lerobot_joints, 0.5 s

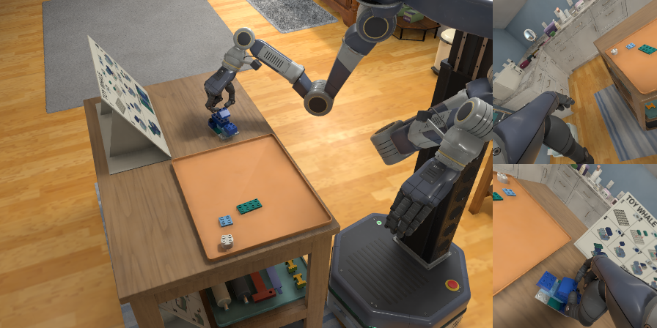R joints 45 31 4 92 26 -97 -41, 449 -472 82, -1 1 -100, 100 3 -1, 11, tips 18 29 107, 18 64 108, 6 45 63, -10 43 56, -22 42 51. L joints -44 49 65 135 -31 -116 -51, 382 238 180, 0 0 -100, -100 0 0, 96, tips 15 12 123, 21 -106 124, 4 -106 125, -13 -107 122, -28 -104 102. Torso joints 539. Camera 1009 638 920, -38 -65 -65, -84 53 -5
{"right_j1.pos": 45.0, "right_j2.pos": 31.1, "right_j3.pos": 3.8, "right_j4.pos": 91.6, "right_j5.pos": 25.9, "right_j6.pos": -96.9, "right_j7.pos": -41.0, "right_grip.pos": 11, "right_thumb_x.pos": 17.6, "right_thumb_y.pos": 28.6, "right_thumb_z.pos": 106.9, "right_index_x.pos": 17.6, "right_index_y.pos": 64.0, "right_index_z.pos": 107.7, "right_middle_x.pos": 6.5, "right_middle_y.pos": 44.8, "right_middle_z.pos": 62.8, "right_ring_x.pos": -10.0, "right_ring_y.pos": 42.8, "right_ring_z.pos": 55.8, "right_little_x.pos": -21.9, "right_little_y.pos": 41.8, "right_little_z.pos": 50.9, "left_j1.pos": -43.9, "left_j2.pos": 49.4, "left_j3.pos": 65.5, "left_j4.pos": 135.3, "left_j5.pos": -31.0, "left_j6.pos": -115.6, "left_j7.pos": -51.1, "left_grip.pos": 100, "left_thumb_x.pos": 15.1, "left_thumb_y.pos": 12.0, "left_thumb_z.pos": 123.1, "left_index_x.pos": 21.1, "left_index_y.pos": -105.7, "left_index_z.pos": 124.2, "left_middle_x.pos": 4.0, "left_middle_y.pos": -106.2, "left_middle_z.pos": 125.3, "left_ring_x.pos": -12.5, "left_ring_y.pos": -106.9, "left_ring_z.pos": 121.5, "left_little_x.pos": -28.1, "left_little_y.pos": -104.4, "left_little_z.pos": 102.2, "t1.pos": 538.8}

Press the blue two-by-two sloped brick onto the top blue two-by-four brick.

{"right_j1.pos": 45.2, "right_j2.pos": 30.2, "right_j3.pos": 3.9, "right_j4.pos": 90.3, "right_j5.pos": 25.0, "right_j6.pos": -94.3, "right_j7.pos": -41.6, "right_grip.pos": 0, "right_thumb_x.pos": 18.2, "right_thumb_y.pos": 34.7, "right_thumb_z.pos": 104.4, "right_index_x.pos": 18.7, "right_index_y.pos": 57.0, "right_index_z.pos": 104.7, "right_middle_x.pos": 6.5, "right_middle_y.pos": 44.8, "right_middle_z.pos": 62.7, "right_ring_x.pos": -10.1, "right_ring_y.pos": 43.1, "right_ring_z.pos": 55.7, "right_little_x.pos": -21.5, "right_little_y.pos": 41.8, "right_little_z.pos": 50.8, "left_j1.pos": -43.9, "left_j2.pos": 49.4, "left_j3.pos": 65.5, "left_j4.pos": 135.3, "left_j5.pos": -31.0, "left_j6.pos": -115.6, "left_j7.pos": -51.1, "left_grip.pos": 100, "left_thumb_x.pos": 15.0, "left_thumb_y.pos": 12.0, "left_thumb_z.pos": 123.1, "left_index_x.pos": 21.1, "left_index_y.pos": -105.7, "left_index_z.pos": 124.2, "left_middle_x.pos": 4.0, "left_middle_y.pos": -106.2, "left_middle_z.pos": 125.3, "left_ring_x.pos": -12.6, "left_ring_y.pos": -106.9, "left_ring_z.pos": 121.5, "left_little_x.pos": -28.2, "left_little_y.pos": -104.4, "left_little_z.pos": 102.2, "t1.pos": 538.8}
